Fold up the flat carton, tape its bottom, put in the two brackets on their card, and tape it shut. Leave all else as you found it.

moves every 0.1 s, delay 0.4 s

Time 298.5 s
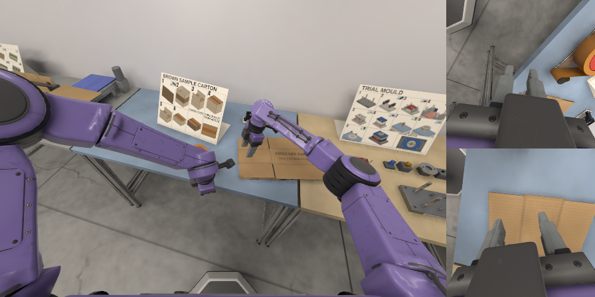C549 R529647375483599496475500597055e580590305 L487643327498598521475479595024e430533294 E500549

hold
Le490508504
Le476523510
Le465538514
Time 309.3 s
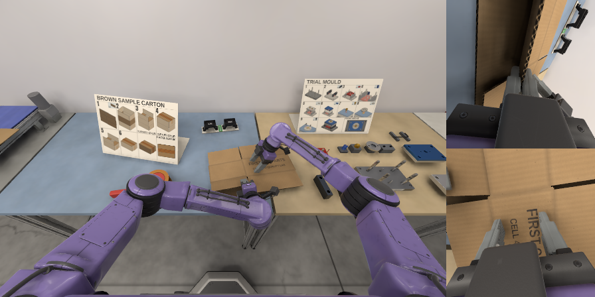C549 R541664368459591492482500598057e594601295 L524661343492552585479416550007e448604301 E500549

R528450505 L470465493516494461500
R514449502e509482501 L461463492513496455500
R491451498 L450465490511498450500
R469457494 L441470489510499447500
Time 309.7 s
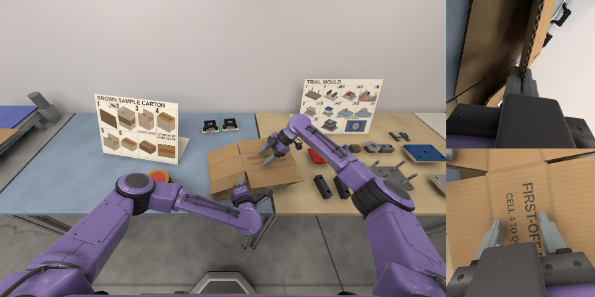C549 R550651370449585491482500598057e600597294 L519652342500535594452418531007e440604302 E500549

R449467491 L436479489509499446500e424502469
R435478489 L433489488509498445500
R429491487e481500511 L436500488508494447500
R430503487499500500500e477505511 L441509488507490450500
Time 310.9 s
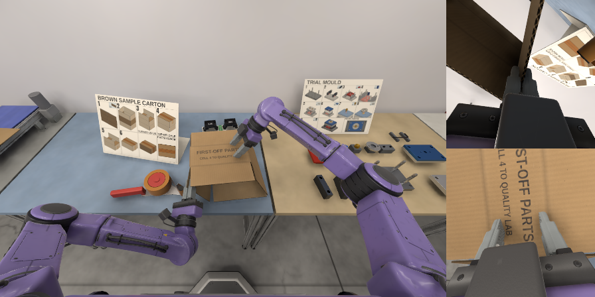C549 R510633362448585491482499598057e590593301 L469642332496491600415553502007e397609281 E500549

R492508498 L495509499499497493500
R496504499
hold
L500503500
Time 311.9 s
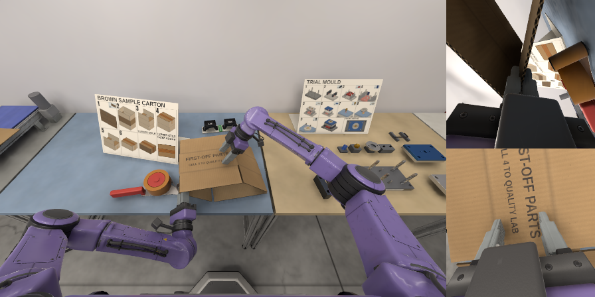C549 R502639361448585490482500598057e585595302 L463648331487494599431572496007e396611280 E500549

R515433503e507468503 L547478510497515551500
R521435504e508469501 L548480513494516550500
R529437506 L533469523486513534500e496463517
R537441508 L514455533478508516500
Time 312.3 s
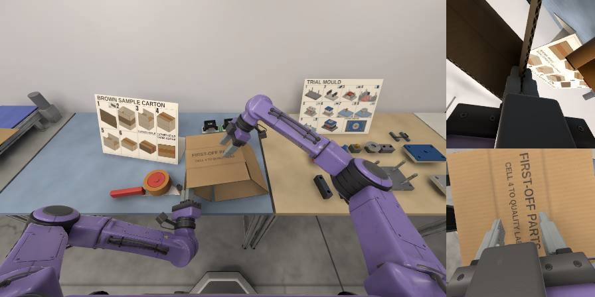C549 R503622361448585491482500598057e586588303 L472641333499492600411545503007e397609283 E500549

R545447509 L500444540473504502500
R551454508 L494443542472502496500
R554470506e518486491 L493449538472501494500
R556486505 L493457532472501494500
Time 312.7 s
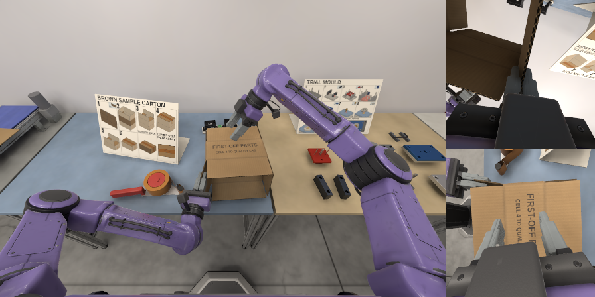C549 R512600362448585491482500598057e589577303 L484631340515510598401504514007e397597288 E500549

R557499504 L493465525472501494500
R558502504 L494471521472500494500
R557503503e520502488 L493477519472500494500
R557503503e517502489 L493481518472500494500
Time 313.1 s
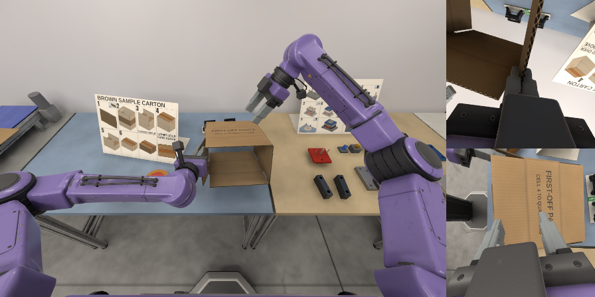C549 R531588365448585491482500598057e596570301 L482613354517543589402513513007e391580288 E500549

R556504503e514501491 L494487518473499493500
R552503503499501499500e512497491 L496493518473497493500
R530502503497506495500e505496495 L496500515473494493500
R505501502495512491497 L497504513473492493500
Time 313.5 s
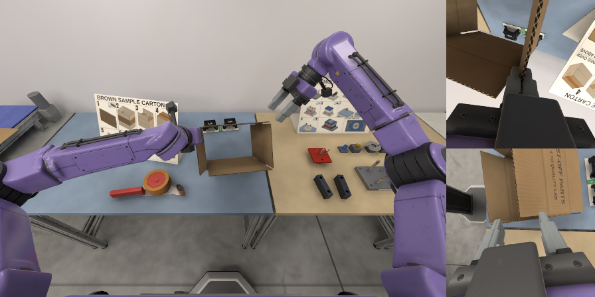C549 R550589366448585491482500598057e603571296 L479604361521569570403523506007e391572288 E500549

R485500502494516488500 L495510509472489495500
R477500501493518486500 L493515507471488497500
R476499501494518486500 L490521505471488499500
R478500502494519487500 L491524501472488500500
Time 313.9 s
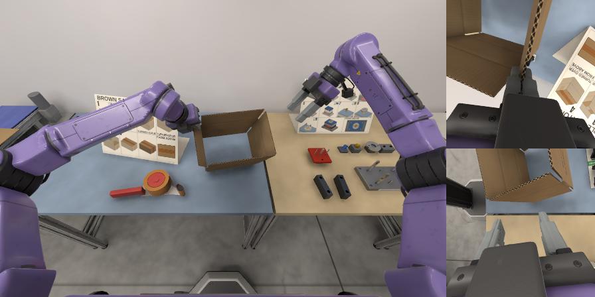C549 R562590367451587491488503599057e605569294 L477603367524586545405530492007e397569293 E500549

R479500502495519487500 L495519485479489502500
R479500501496519487500 L501511468486489505500
R478499500497520487497 L504504454492490507500e492497496
R478499499498520487500 L506500447494490508500e491496495
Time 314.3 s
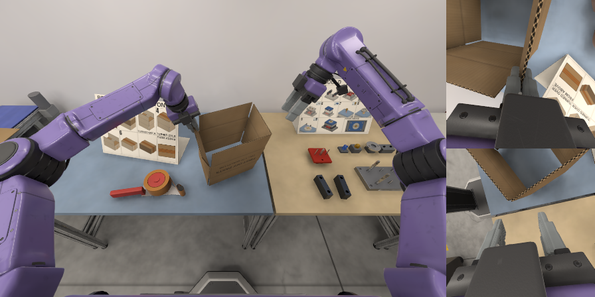C549 R555590368464593493511511599054e602565296 L475610369522596515409526468007e407568299 E500549

R478501499498520488500 L507499446494490508500e493497496
R478503500499520488500 L508500450494490509500
R480506500500520488500e482491506 L507503464494491508500
R480508499500520488500e482493505 L506505477494492507500
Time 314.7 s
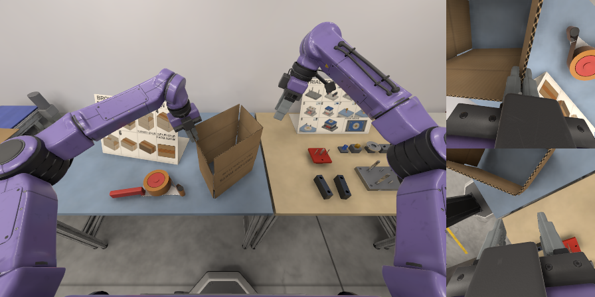C549 R548590368478597496536512593051e596560299 L476613356514599505413515454007e405568298 E500549

R480517494501518489500e487497505 L504506489495494505500
R481523491501515491500e493499502 L502506495
R487521492501510494500e498502501 L500504499498499501500
R494511495
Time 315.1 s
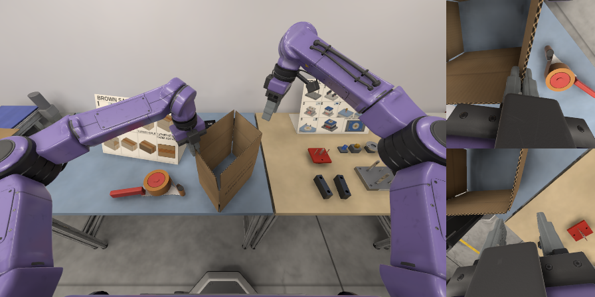C549 R540592368492600499558506581051e589556301 L478613342505600500418504444007e405566298 E500549

L500502500
hold
hold
hold
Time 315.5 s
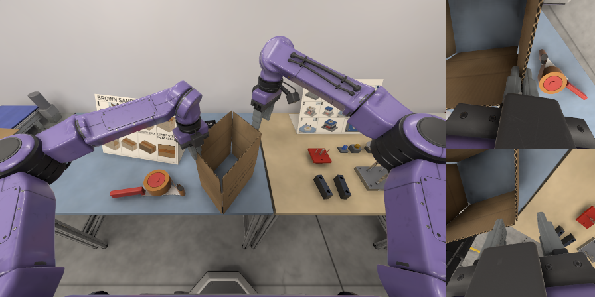C549 R535598366500600500570500572051e588556302 L479615341502600498419501441007e406566299 E500549

R487507510500507500500
R476515518500513500500
R475529519500515500500
R482537512500512500500e483516508
R486530501e495514504
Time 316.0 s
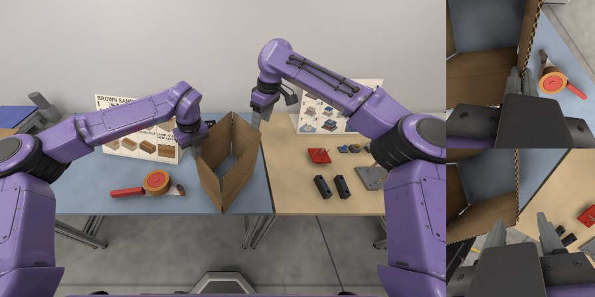C549 R535598366500600500570500571051e586556302 L479615341502600498419500441007e406566299 E500549

R485514492e498507502 L501502500499500500500
R483503485501499501500 L500502499499498500500
R483501481500497501509 L499502498499496500500
R485503476498494503500 L496502497499493499500
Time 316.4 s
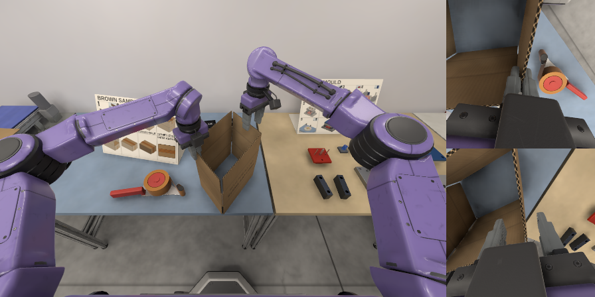C549 R528608371501600500580500560051e579560305 L479615341502600498419501441007e407566299 E500549

R486505471495492505529 L495502496499490499500
R487507466492490508500e518508496 L495502496498488499500
R488508463490489510540e518512497 L495502496499486500500
R491510463488489512500e519515497 L496502496499486500500
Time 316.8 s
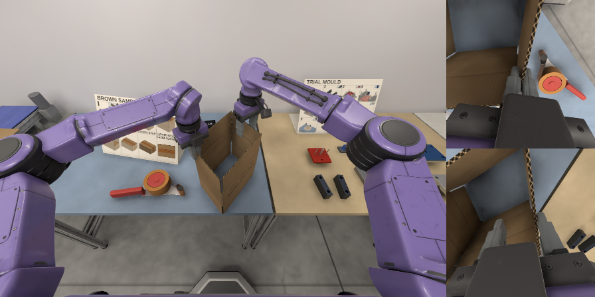C549 R522610366500600500580500560052e580560305 L478615341502600498420500439007e406566299 E500549

R493512466487490512500e517516497 L496502496499487499500
R493513475487494512500e514518497
R493514483488497511500 L498502499499495499528
R495511492491499508500 L499502500499497499500
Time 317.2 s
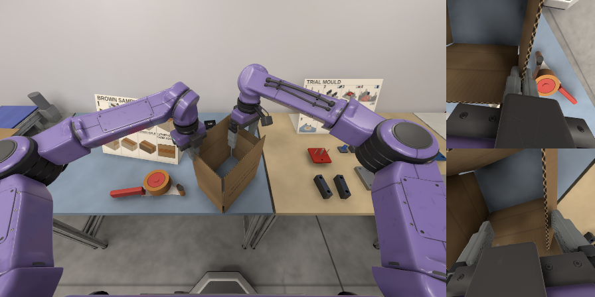C549 R518611355491599492571512569094e586563304 L477615340502600498429500430007e404567298 E500549

R497507497
hold
L501498499501500499500
L509491494508502495500
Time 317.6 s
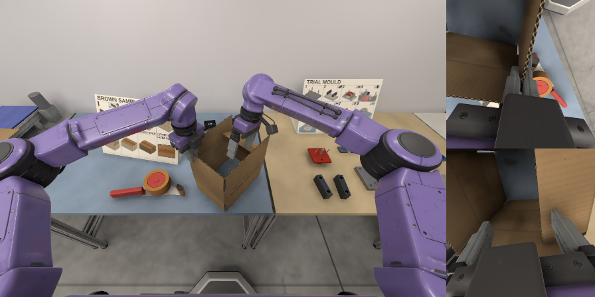C549 R516616346479595478563530571094e590569303 L476615339502600498435500424035e403568297 E500549

L517484490516503491500
L521484497517503490500
L521489508514502490500
L520497517513501489500
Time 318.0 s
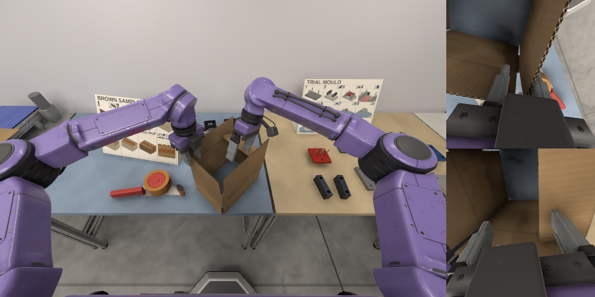C549 R516617346477594475563534570094e590569303 L476615338503600498436501424035e402568296 E500549

L518502522515500487500
L516506521516500485500
L513508520516500485500
L511511517516500485500
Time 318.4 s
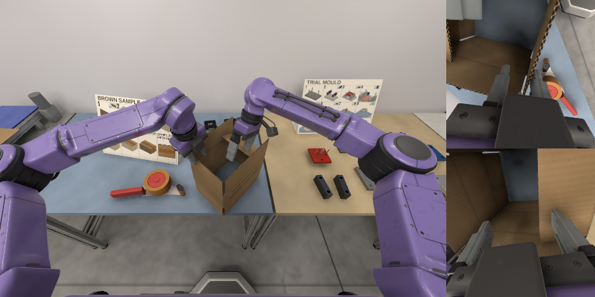C549 R516617346477594475563534570094e590569303 L483611339515598516434522428035e400571295 E500549

L510514515515500486500
L509517512512500489500
R500502500500500499500 L507518509508500493500
R499508499504500496500 L505519508
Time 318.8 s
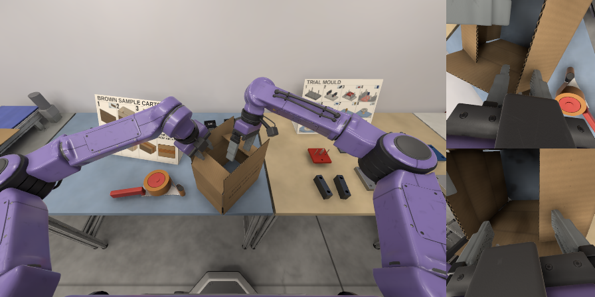C549 R516617346477594475563534570094e590569303 L489613346532588536441548435035e396579292 E500549

R497514497509500491500 L504518506
R497520497513500488500 L502514504
R497521497514500487500 L501509502
R498523498514500488500 L500505501500500500500
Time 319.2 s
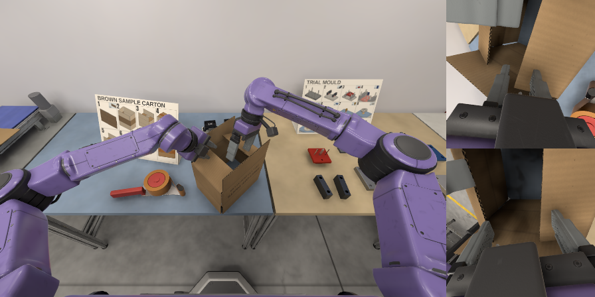C549 R516617346478594476563533570094e590569303 L491617349541580545447561441035e393585290 E500549

R499522499512500489500e494500502 L500504501
R499517500508500492500e495504502
Re497503501
hold
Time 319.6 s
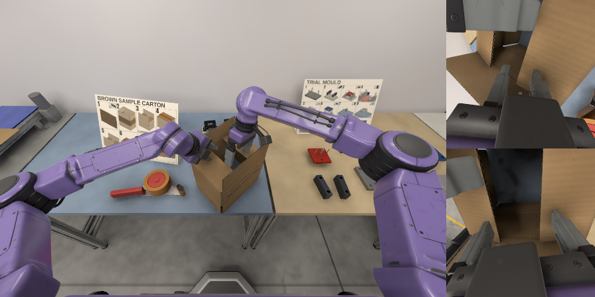C549 R515623345491599491566513574094e589567303 L492621350541579545447561442035e394587290 E500549

hold
R500502500
hold
hold
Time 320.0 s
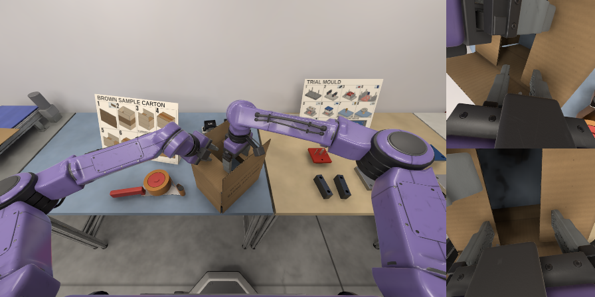C549 R514627344500600500567500575094e587567304 L492621350541579545447561442035e394587290 E500549

hold
L499500499
hold
hold
L499500500
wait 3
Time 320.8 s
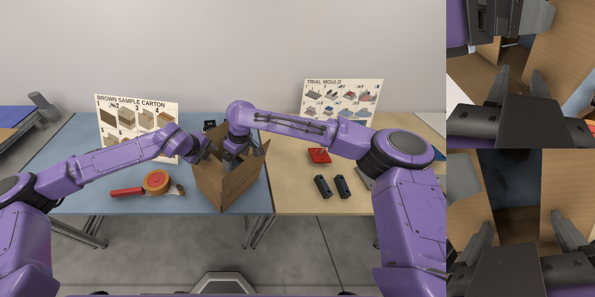C549 R514627344500600500567500575094e587567304 L492621350541579545447561442035e394586289 E500549

L495483496497496498500
L491467492493492496493
L489460489486484493500
L490465489479478491493
L491470493475473490500
L490473498473470490495
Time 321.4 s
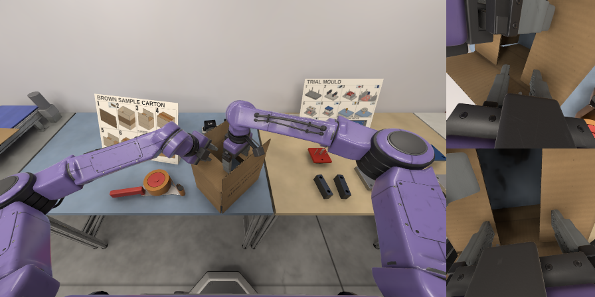C549 R514627344500600500567500575094e587567303 L491618349541579545449561439035e392584289 E500549

L488477505473469490500
L486483512474469492495
L485489519475468493500e514497511
L486494522475468495496e517497513
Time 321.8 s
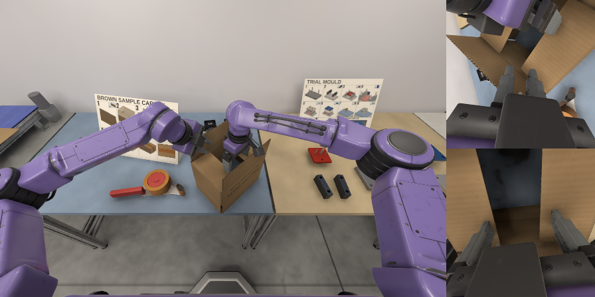C549 R514627344500600500567500575094e587567304 L487606346539585536474548416018e393580290 E500549

L486498524475467496500e518497513
L486500525476467497500e517493512
L486503525476467498500
L488509522477468500493
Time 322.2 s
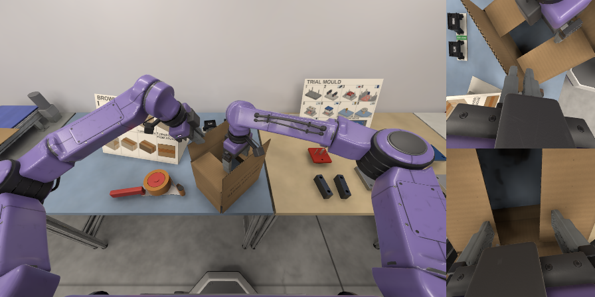C549 R514628344500600500567500575094e587567304 L482600350537590523513520403007e397578294 E500549

L494523514482474501500
L501535504487481501500
L509528493493489500500
L515512485495495498500
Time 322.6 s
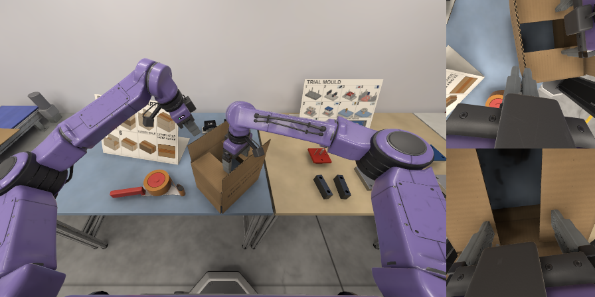C549 R514628344500600500567500575094e587567304 L478601359534594509550490414000e404576298 E500549

L520500480494499495500
L521500478491500491500
L522505478489500489500
L522510478488500488500
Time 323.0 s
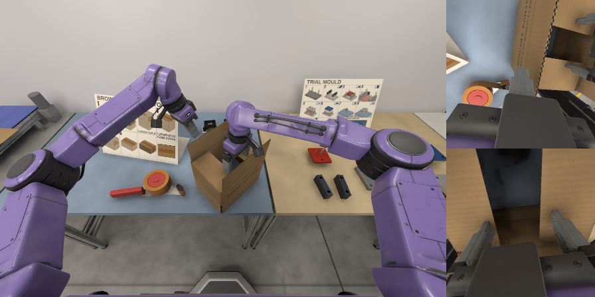C549 R514628344500600500567500575094e587567303 L479610359532595502568479430000e406580299 E500549

L521517479487500487500
L520521481487501487500
L516525486487501487500
L511526490488500488500
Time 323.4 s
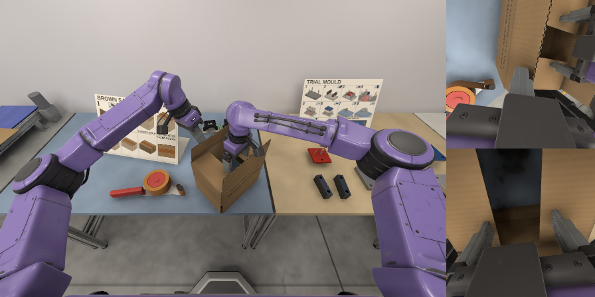C549 R515628344500600500566500575094e588567304 L485610353541591493566465433000e407584299 E500549

L506526494491500492500
R500498501 L504525497495500495500
R500480501 L502523499
R501458501500501501500e501480497 L500520501499500500500
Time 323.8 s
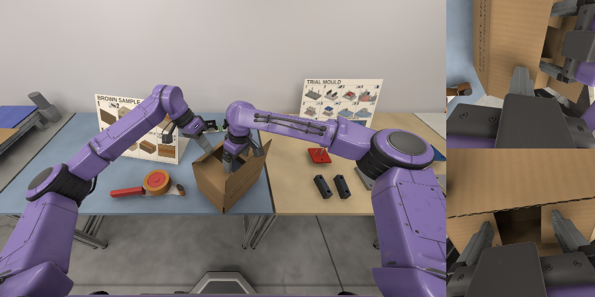C549 R514628344500600500566500575094e587567304 L491616346554581479558446439000e407593297 E500549

R500442502503501503500e505474494
R500437500505501506500e512474490 L499508501
R506445489508502508500e526479484
R513456475510502510500e540486477
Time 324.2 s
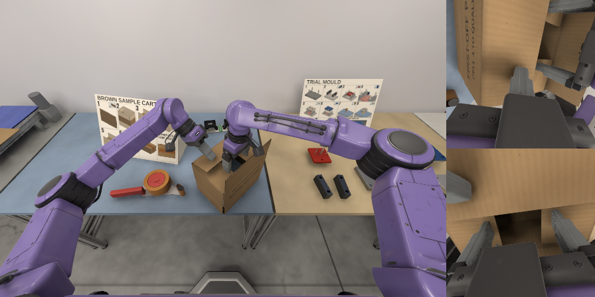C549 R514624344500600500567500575094e588564303 L493623345559576474554438443000e407597296 E500549

R521473462511503512500e554498469
R526488453511503512500e560507462
R526504451511503512500
R522517455511502512500
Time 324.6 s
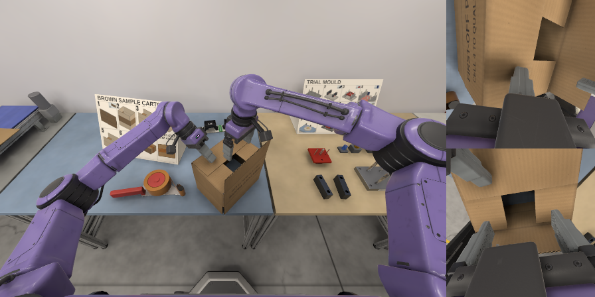C549 R515604342493599507568500573094e595557298 L493625345559576473554438444000e408598296 E500549

R512535472509502511500
R500546491507501508500
R488536509502501504500e498519506
R479516520499500500500e481507522
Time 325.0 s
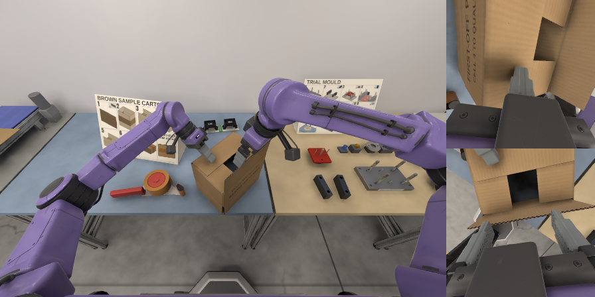C549 R524600327479595522571499571094e615560285 L493625345559576473555438444000e407598296 E500549

R476502524496500497500
R477499523496500496500
R479503522496500496500
R480507521496500496500
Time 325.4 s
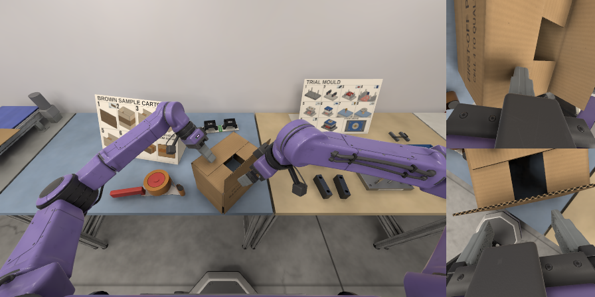C549 R523613324471591529572500570094e617567284 L493625345559576473555438444000e407598296 E500549

R481513521496501495500
R482517520496501495500
R484521518496501496500e475508517
R487525515496501496500e479511514
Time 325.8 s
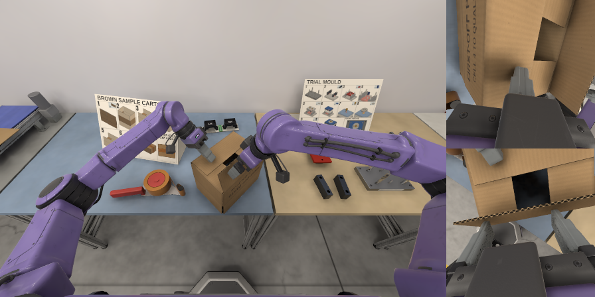C549 R515613332476594523571501570094e608565293 L492625345559576474555438444000e407597296 E500549

R491526511496502496500e480510512
R494524508497501496500e484508509
R497518505498501497500e489507506
R498513503
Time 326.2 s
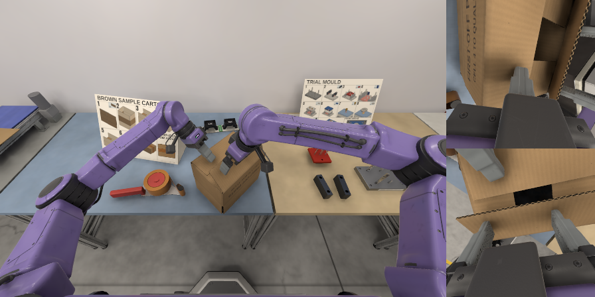C549 R510618337481596518571501571094e599567299 L493625345559577474555439444000e407597296 E500549

hold
hold
R500505501
hold
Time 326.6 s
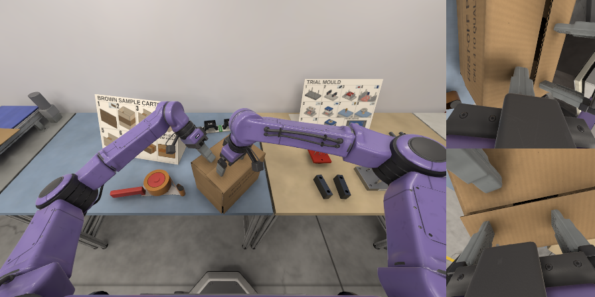C549 R508625339485598515571500570094e594569301 L492625345559577474555439444000e407598296 E500549

hold
R502493500 L499492501
R504480498 L497479504
R508465493 L492465508
R513456489e513478490 L488456512e501479507
R515449486e515475487 L486449514
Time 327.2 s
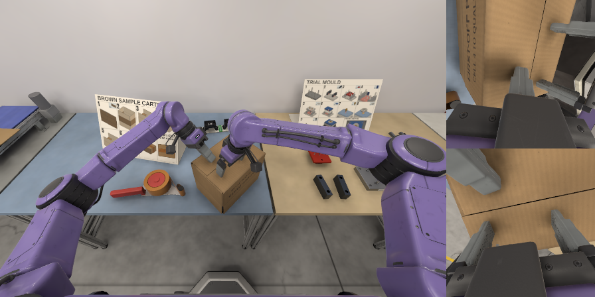C549 R508625339486598515572500570094e594569301 L493624345559576474555438444000e407597296 E500549

R516447487499500499483e513475487 L486448514
R514455497496496495500e499476494 L490461510
R513468511492492491472e485482503
R511483524489489488500
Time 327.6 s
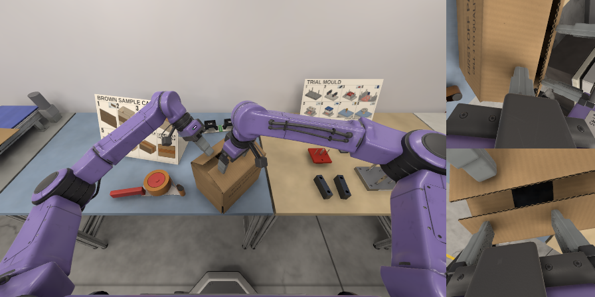C549 R511614337485598515572500570094e598561298 L490613348559576474555438444000e408590298 E500549

R510493531489489488500
R508498524492492491500 L499501501
hold
hold
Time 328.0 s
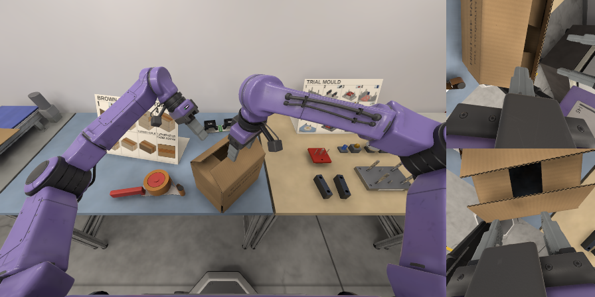C549 R516599337491599509568500574060e595554298 L487601351559577474555438444000e408585300 E500549

hold
hold
hold
R499501501 B500500503
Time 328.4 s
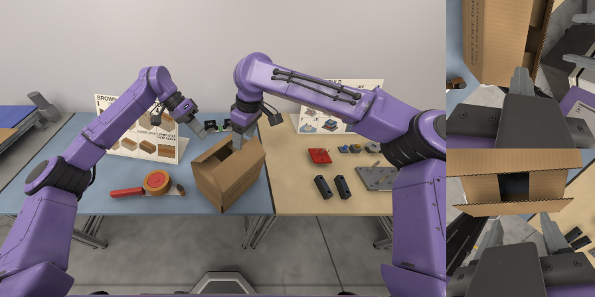C549 R519598344500600499561501579060e589553299 L487601351559576474555438444000e409585299 E500549

B502500510
B504500521
R499500500 L499500500 B506500534
B508500546
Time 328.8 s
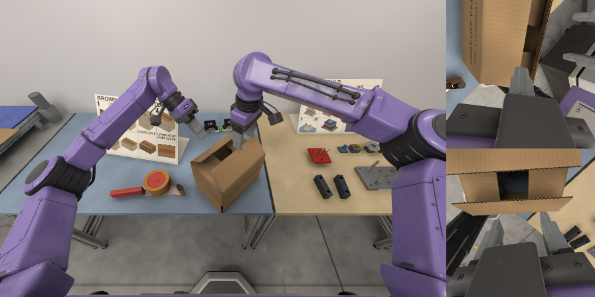C549 R519598344500600500561500579060e589553300 L487601351559576474555438444000e408585299 E500549

R497500501 B510501555
R497500501500499500500 L497500500 B512501563
B513501570
B514501576
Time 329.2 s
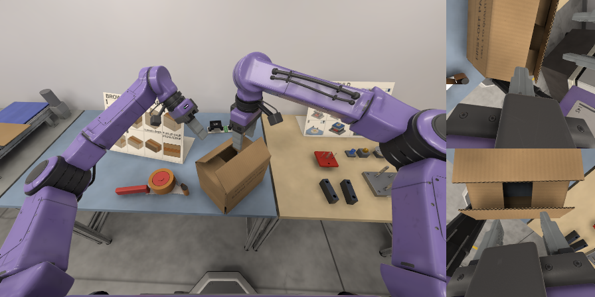C549 R518598344500600500561500579060e587553302 L486601351559577474555439444000e406585299 E500549

L499500500 B515501581
B515501584
B515501585
R499500499 L499500499 B516501583
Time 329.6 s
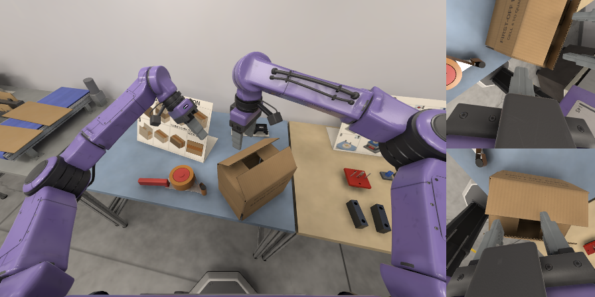C549 R518599344500600500560500580060e586553303 L486601351559577474555438444000e406585297 E500549

B515501580
B514501576
B513501569
B512501561
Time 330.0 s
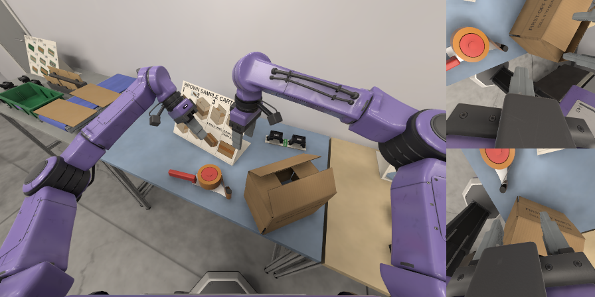C549 R518599344500600500560500580060e586553303 L486601351559576474555438444000e406585297 E500549

B510501552
B508501542
R502499499 L502499499 B506501530
B504500518
